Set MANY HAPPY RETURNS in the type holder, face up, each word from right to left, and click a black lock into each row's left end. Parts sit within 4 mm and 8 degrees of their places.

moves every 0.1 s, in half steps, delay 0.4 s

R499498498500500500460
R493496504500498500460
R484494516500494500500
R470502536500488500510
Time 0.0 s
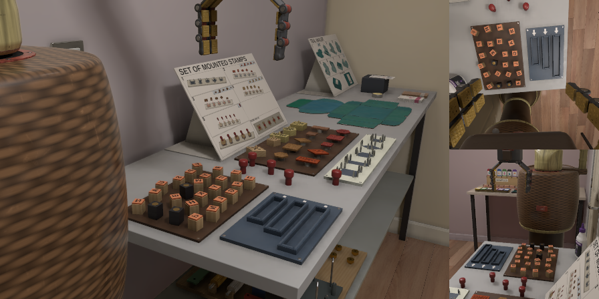C518 R508522446501600500584500445132e462371397

R455516554500480500500
R448538563500476500500
R446560565500472500460
R451582555501472502460
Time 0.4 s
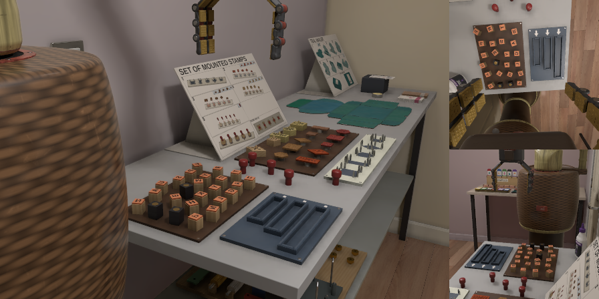C518 R506521448501600500585499448128e461371398

R461594545503472501460
R469600534503472501500
R475604526503470501460
R482606521503470501460
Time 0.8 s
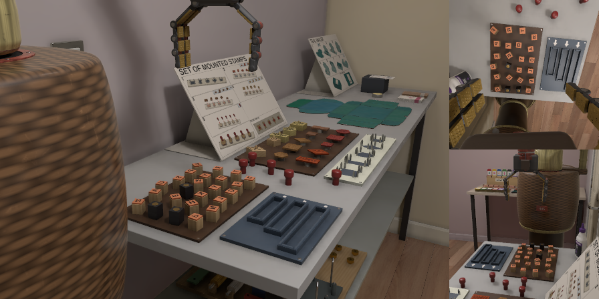C518 R495532462501600499593499464132e460376409

R486610515503472501460
R491606510504472499460
R494600502502474499460
R497578499503478501460
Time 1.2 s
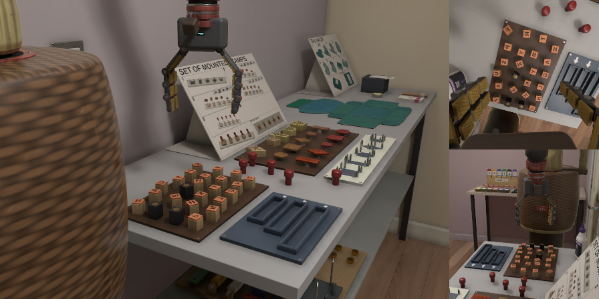C518 R489553470500600499599500484113e463390425

R499554496503486501460
R501528497502492499460
R501508497502496499462
R501498497
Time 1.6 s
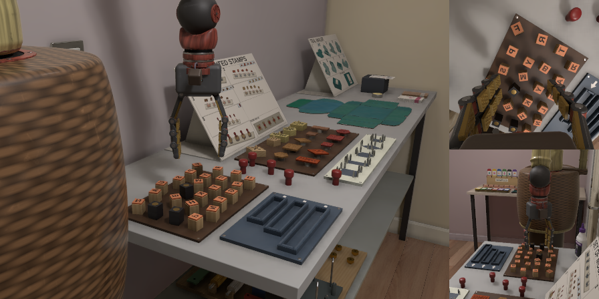C518 R487575472500600499600500503076e468407437

hold
hold
hold
hold
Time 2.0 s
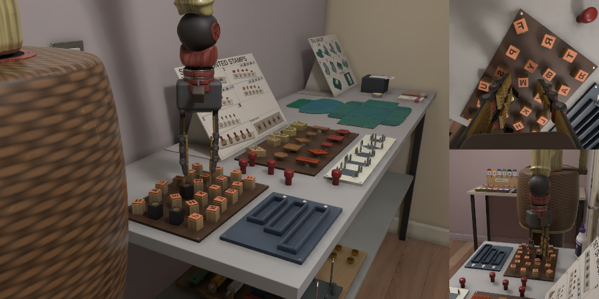C518 R487581472500600500600500509040e469413440

R501494496
hold
hold
hold
R501500497
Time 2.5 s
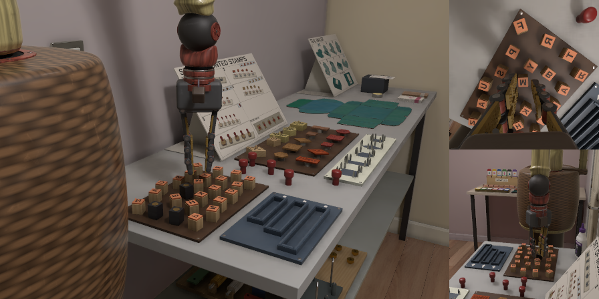C518 R487581472500600500600500509025e470413440

R499514498
R497528499
R497532499502502499500
R499526498502502499487
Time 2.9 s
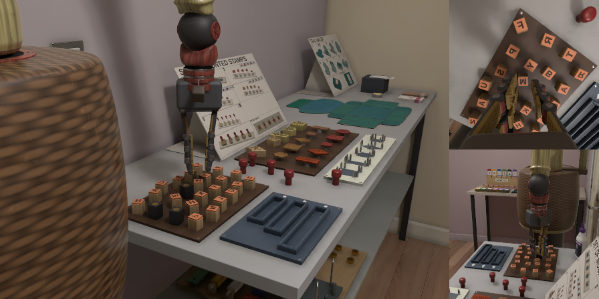C518 R487581472500600500600500509025e470413439

R499518496
R499508498
R501502497
hold
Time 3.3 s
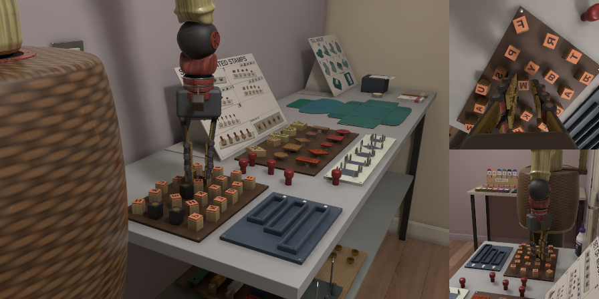C518 R487585472500600500600500509025e470417442

R501498496
hold
hold
hold
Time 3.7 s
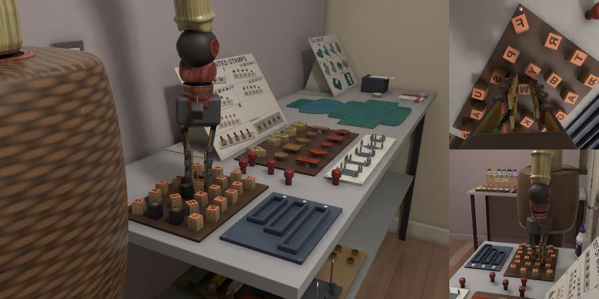C518 R487589472500600500600500508020e471420443

R499488496
R499474496
R502458499
R504450499500502500500
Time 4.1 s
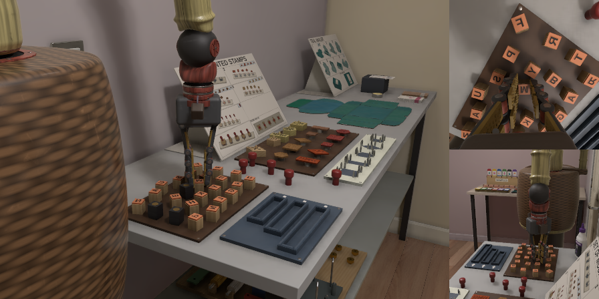C518 R487589472500600500600500508020e471420442

R518458490498512501500
R536470481500526500500
R549482477500550500500
R553486475500572500500
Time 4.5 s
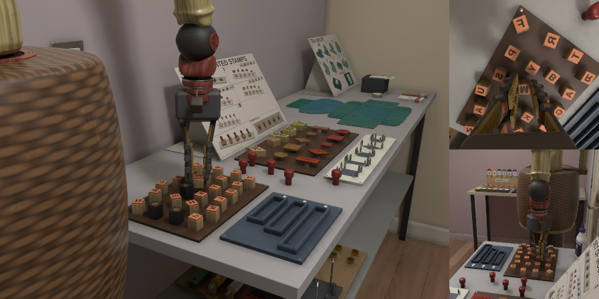C518 R487585472500600501600500508019e470416441

R550490474500586500500
R550492474499590498500
R550494474499592498500
R550494474500594500500
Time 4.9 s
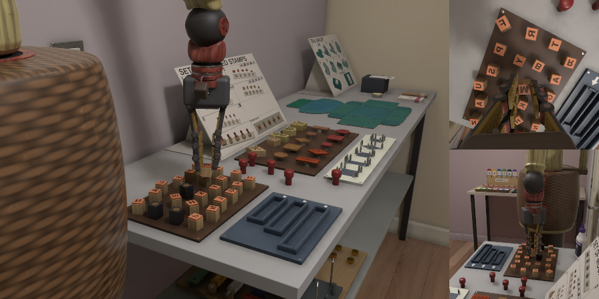C518 R493578469500600500599500488019e473411436

R551496476500594500500
R551498476499594498500
R550500474499594498500
R550500474500594500500
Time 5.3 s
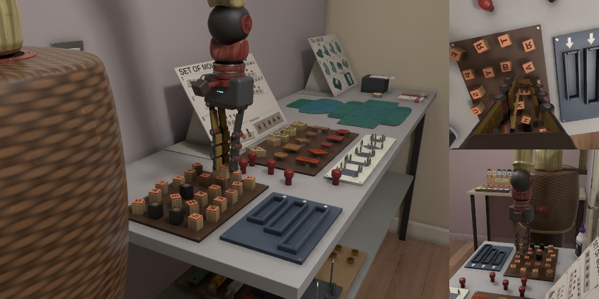C518 R504577464500600500572500431019e480411432

R550500474500590500500
R548502475500580500500
R547510475499560498500
R542516479499538498500
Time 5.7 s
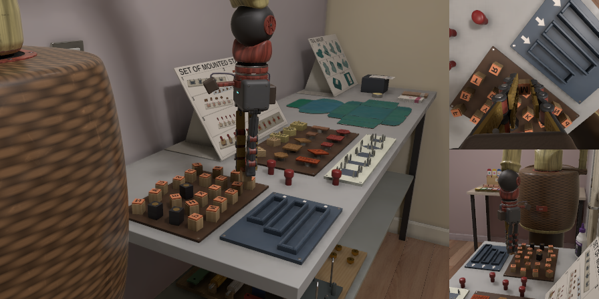C518 R515578459500600500512500401019e486412427

R525524487499518498500
R509526495499506498500
R497516499
hold
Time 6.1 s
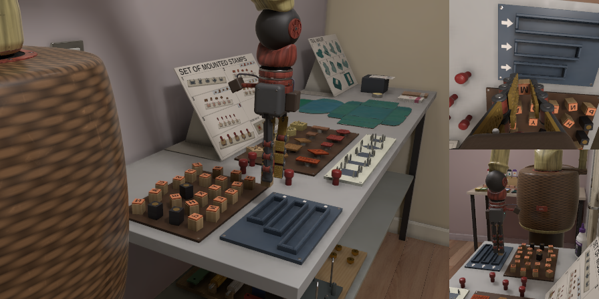C518 R525579454500600501456500410019e493414423

hold
hold
hold
hold
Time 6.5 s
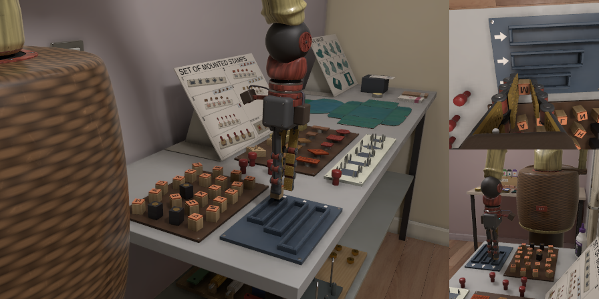C518 R529584453500600500449500414019e496419423

hold
R496496501
hold
R497496499
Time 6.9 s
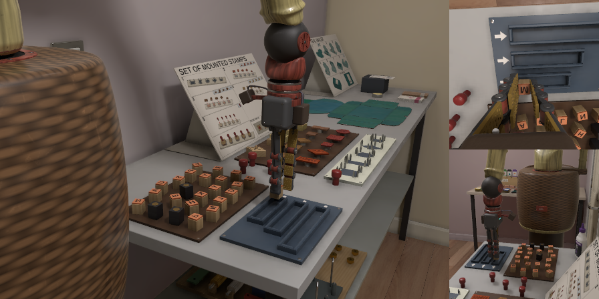C518 R529584453501600500449500414019e496419423

hold
hold
R502506499
R503514503
R503516503
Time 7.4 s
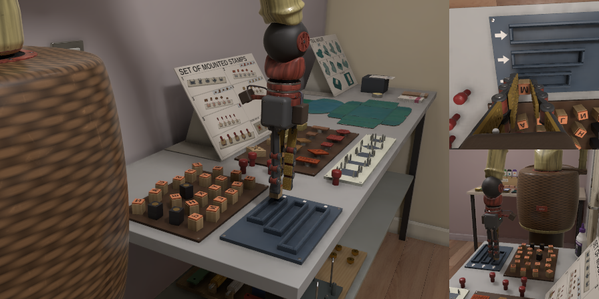C518 R528584453501600500449500414019e496419424

R501512504
R501510502502502499500
R501508502
hold
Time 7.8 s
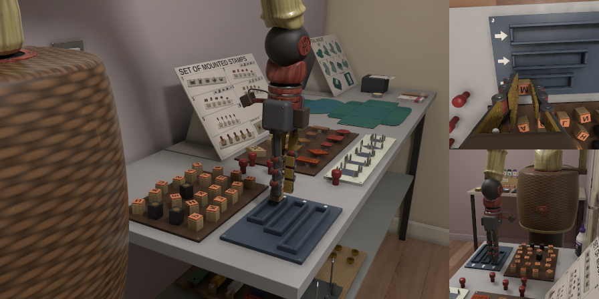C518 R529586453500600500449500414019e497421424

hold
R500498500500500500510
R500498500500500500507
hold
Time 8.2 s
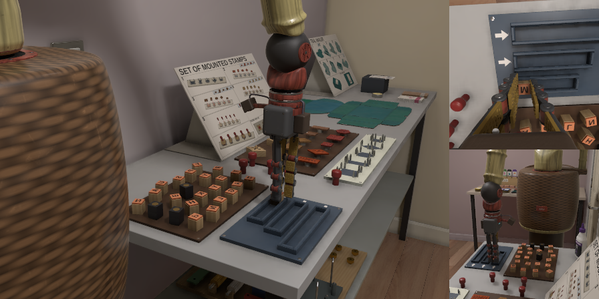C518 R529589454500600500448500414019e497423425

hold
hold
hold
R497494497
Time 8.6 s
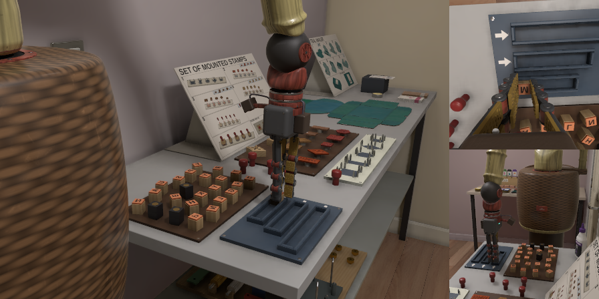C518 R529589454500600500448500414019e498423425

R497476497
R496460499500498500500
R482456508500494500500
R462464519500490500500
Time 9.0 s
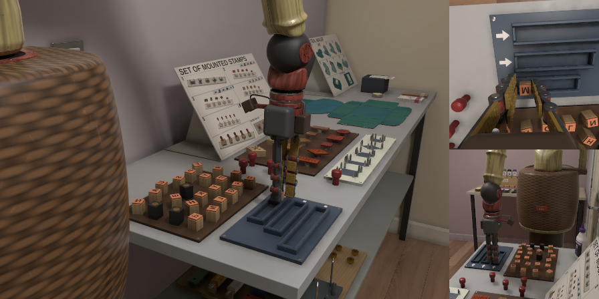C518 R530589454500600500448500414026e498423425

R440474535500484500500
R426484544500482500500
R424494543500480500500
R435502537500480500500
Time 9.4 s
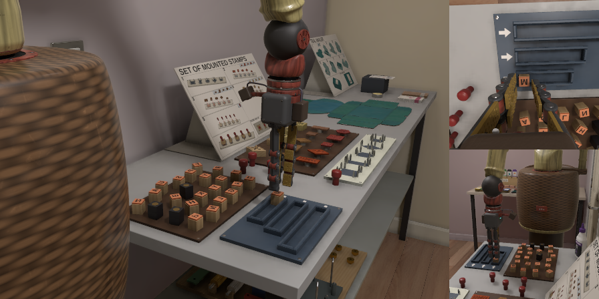C518 R527582455500600500451500413027e495418424

R453508523501484502500
R473510514501488502500
R489506504501492502500
hold
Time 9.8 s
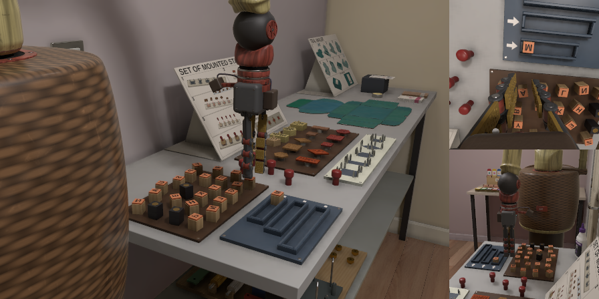C518 R513580464501600500463501407027e486414430

hold
hold
hold
R501496497
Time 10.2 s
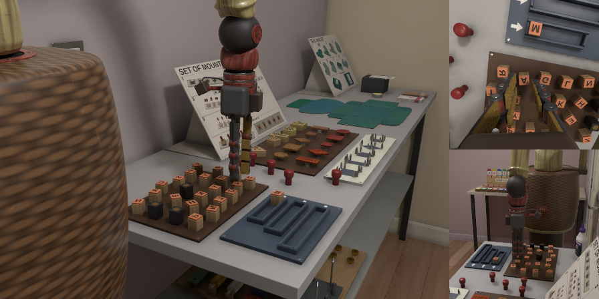C518 R508582467500600500471500404027e482416434

hold
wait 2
R499510498
R499522498
R499528498
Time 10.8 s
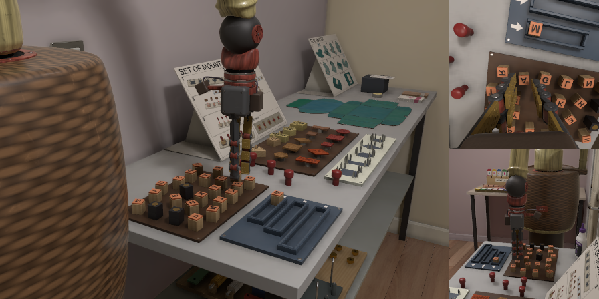C518 R508582467500600500470500404027e482416433

R502524499502500499485
R499518496
R499510496
hold
hold
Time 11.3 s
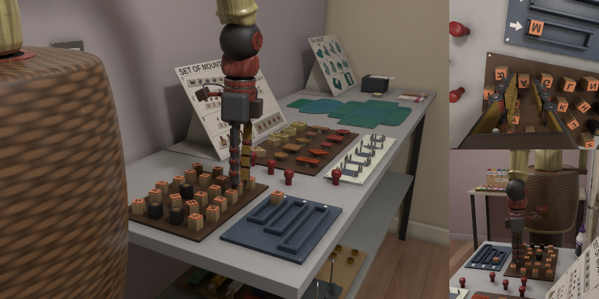C518 R508586467500600500470500404027e483420435

hold
hold
hold
R501486497
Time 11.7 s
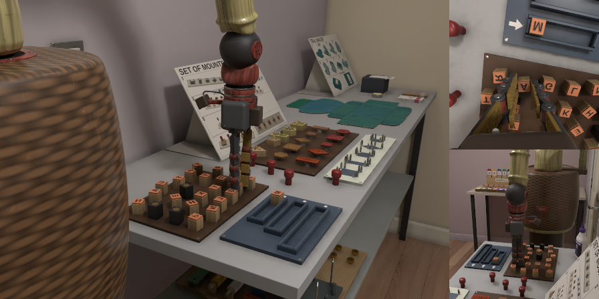C518 R508589467500600501470501404022e484422436

R501474497
R499458498
R502452493500502500500
R517454475500508500500
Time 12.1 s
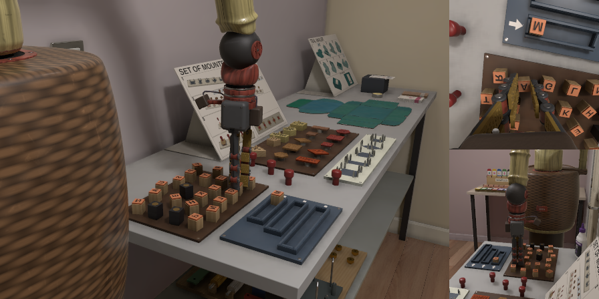C518 R508589467500600501470501404020e484422436

R534466450498516501500
R553482427498522501500
R561496413500524500500
R555512422500524500500
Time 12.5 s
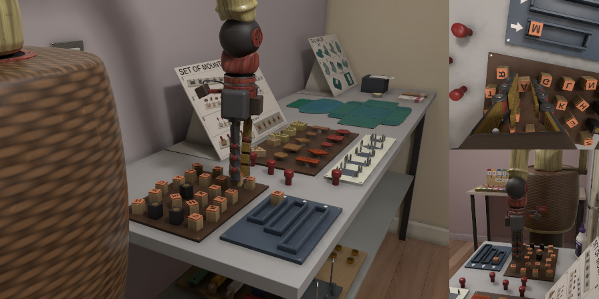C518 R508582467500600501470501405019e482416433

R539522442499520498500
R519530470497510499500
R503530490
R497518499
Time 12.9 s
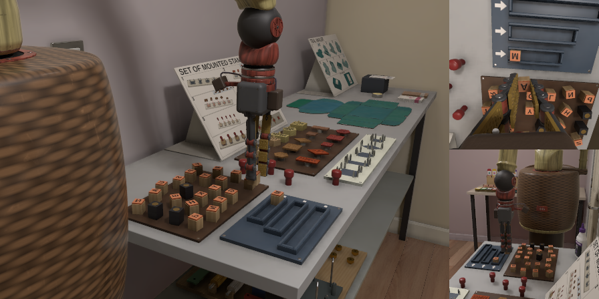C518 R518578454500600501457501410019e489412424

hold
hold
R497496499
hold
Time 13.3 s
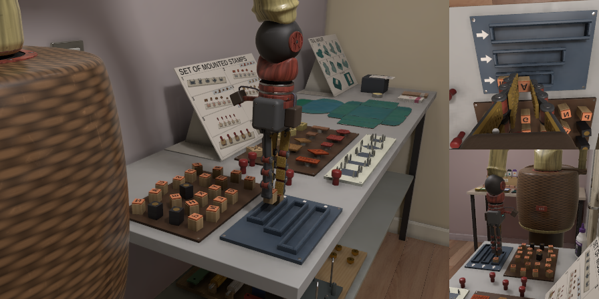C518 R523584446500600500449500414019e495417421

hold
R498498501
R496498501
hold
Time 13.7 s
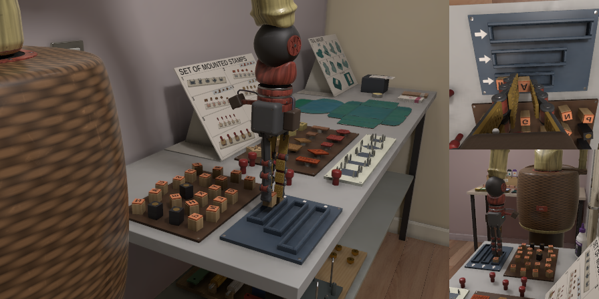C518 R523585446500600500449500414019e495417421

hold
hold
R499502498
R499506498
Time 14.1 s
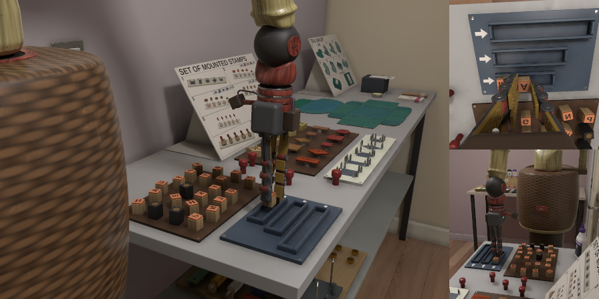C518 R523585446500600500449500414019e495418421

R497510499
R498508501
R497508499
R499506498
hold
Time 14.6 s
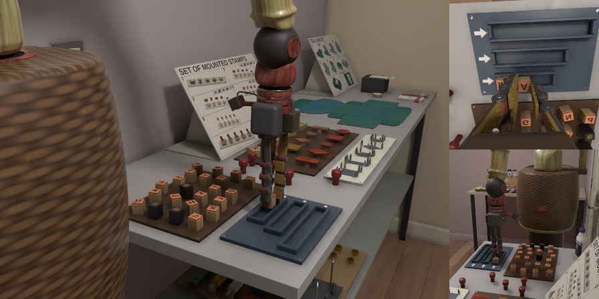C518 R523586446500600500449500414019e495418422

hold
R497498499
hold
hold
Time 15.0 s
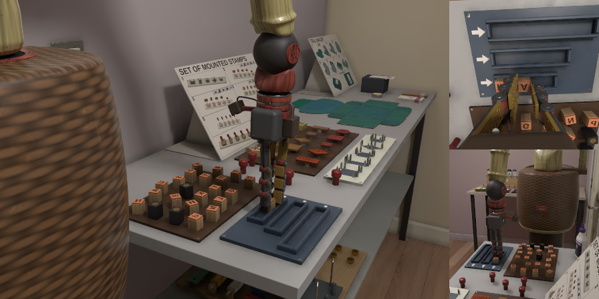C518 R523589446500600500449500414019e496420422

hold
R499498498500500500510
R499498498500500500507
hold
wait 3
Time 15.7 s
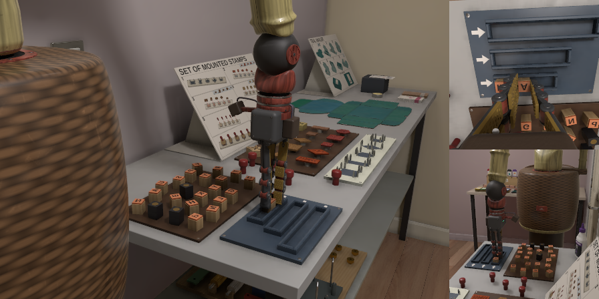C518 R523589446500600500449500414020e496421422

R497486499
R497468499
R483458500
R457462498500496500500
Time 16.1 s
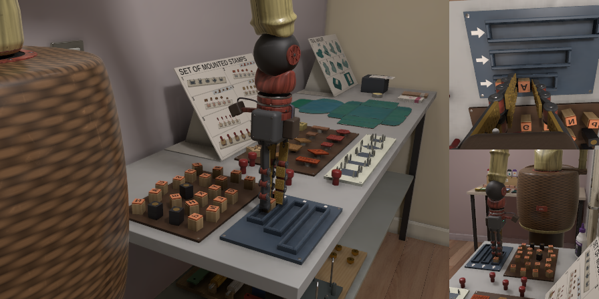C518 R523589446500600500449500414027e496421422

R427474498500492500500
R406484497500486500500
R391490497500484500500
R387492497500482500500
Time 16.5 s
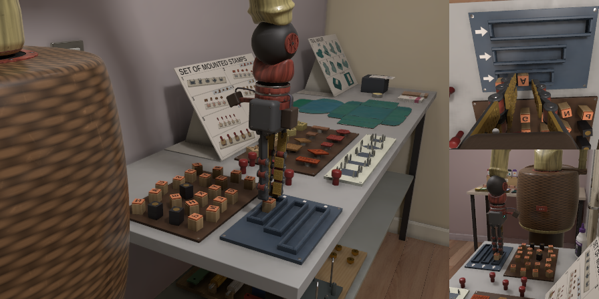C518 R521583446500600500449500414027e494416421

R387492497501482502500
R389494496501482502500
R388498494501482502500
R388500494500482500500
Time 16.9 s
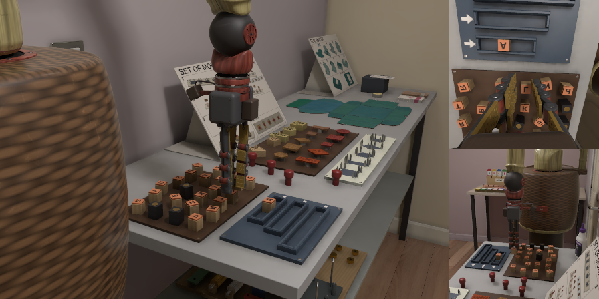C518 R501580446501600500458501409026e484410424

R392502495500482500500
R402502498500482500500
R423504497498484501500
R449506499500488500500
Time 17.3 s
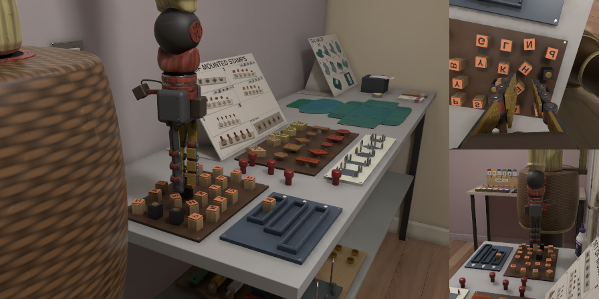C518 R477580446500600501470501404027e470407430

R472506499501494502500
hold
hold
hold
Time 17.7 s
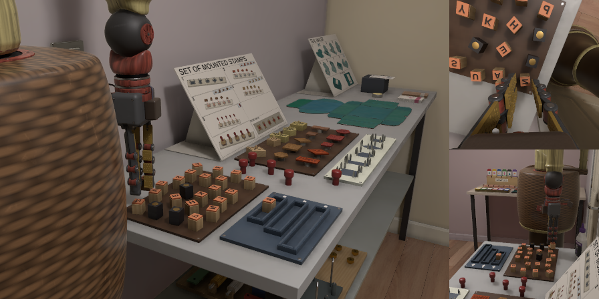C518 R458581445501600500483501402027e456407438

hold
hold
hold
hold
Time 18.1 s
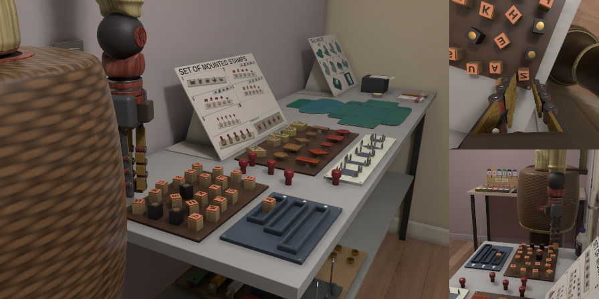C518 R456582445501600501484501401026e453409437

R501496496
hold
hold
hold
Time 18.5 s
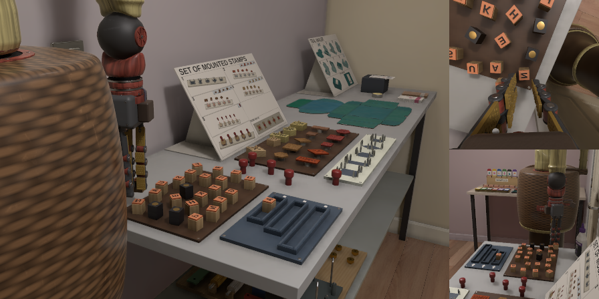C518 R456582445501600501484501401027e452409437

R499510498
R497522499
R497528499
R500524500502500499485
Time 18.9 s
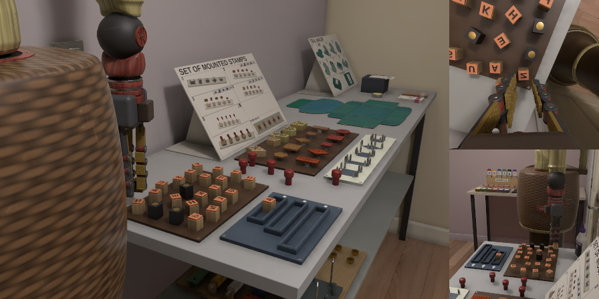C518 R456582445500600501484501401026e452409436

R501518496
R501508497
R501502497500500500500
hold
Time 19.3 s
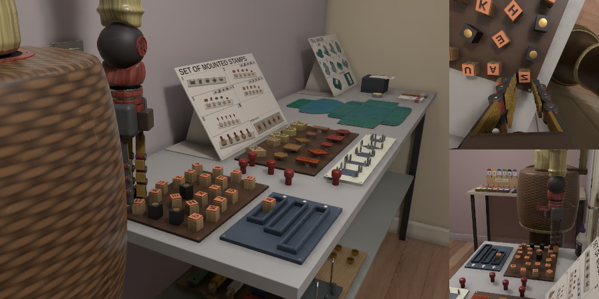C518 R455587446500600501484501401027e453413438

hold
hold
hold
R499488498
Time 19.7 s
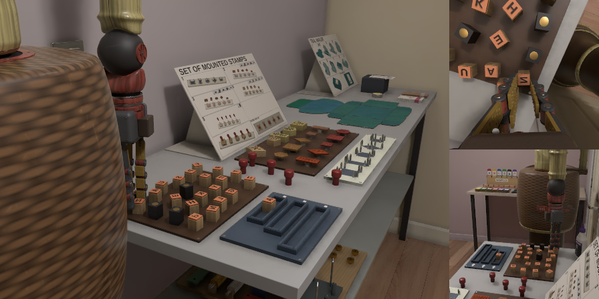C518 R455589446501600501484501401020e453415439

R499476496
R501460497
R506450498500498500500
R530456494500488500500
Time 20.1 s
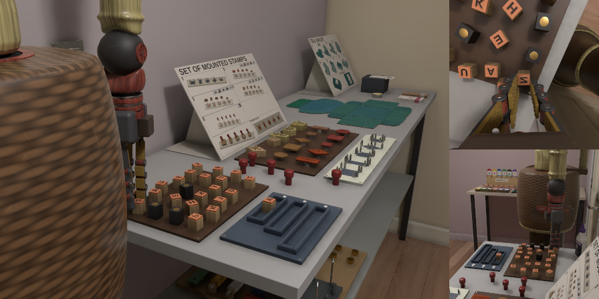C518 R455589446501600501484501401019e453415439

R556470491500478500500
R567484492500470500500
R565490492498466501500
R561494492498466501500
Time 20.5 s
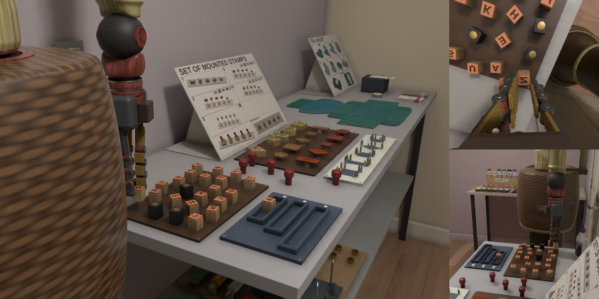C518 R456581445501600501485501401019e452409436

R561492492500464500500
R563494491502462499500
R567494492502462499500
R569496491500462500500
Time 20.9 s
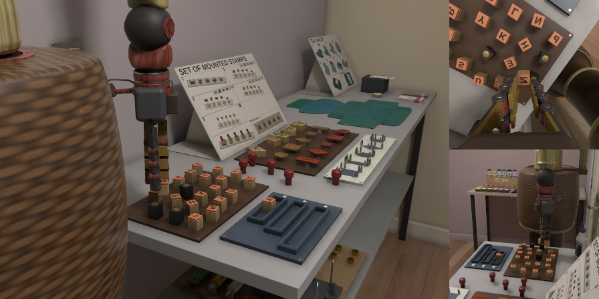C518 R470578444500600500508500400019e462405432

R573496492498460501500
R576496493500456500500
R580496492500454500500
R592500490501446502500
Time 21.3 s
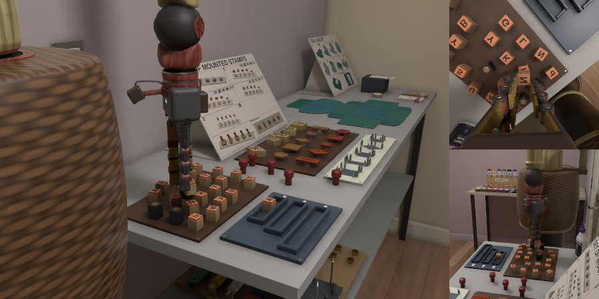C518 R483578442501600501534501406019e474405431

R604504489501440502500
R598510490503446501500
R576514488502460499500
R539522491501476497500
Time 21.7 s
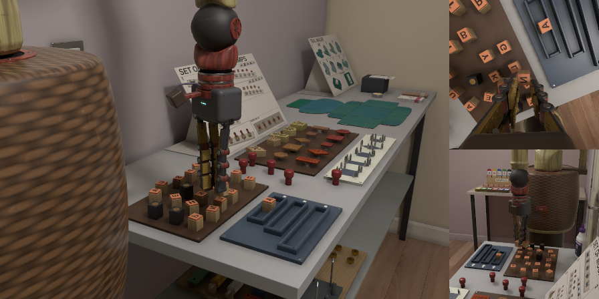C518 R499578440501600500563500422019e487405430

R511528496
R498520501499498498500
hold
hold
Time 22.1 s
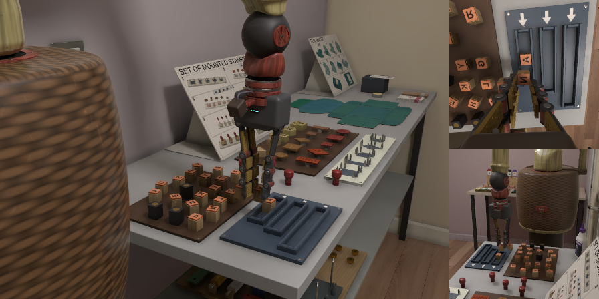C518 R518581438499600501585501447019e499409423

hold
hold
R497498499
hold
